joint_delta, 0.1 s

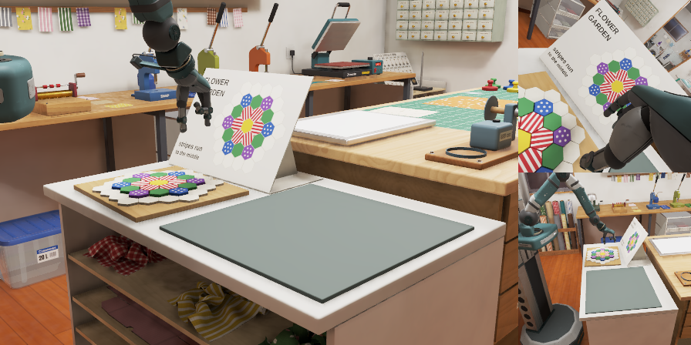R joints -34 40 116 -13 0, 501 314 170, 0 0 -100, 83 56 0, 47, tips 15 4 124, 15 89 126, 7 44 74. Torso joints 748. Base. Camera 137 -961 399, 36 90 -25, 92 -38 -1

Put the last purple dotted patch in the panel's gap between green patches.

done
